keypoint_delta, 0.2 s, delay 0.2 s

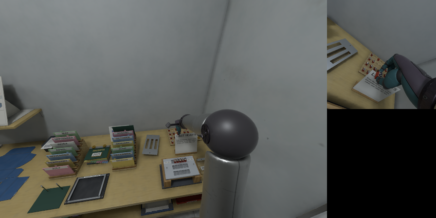R 107 565 578, 4 100 8, -14 -7 99, 6, tips 15 32 124, 15 62 126, 7 44 65, -10 42 58, -21 41 53. Base. Camera 785, 0 54 84, 100 0 0

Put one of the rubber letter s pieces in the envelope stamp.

R467542394498500504500501493t500502499i500498499m500500504r500499504l500499503 B500500500
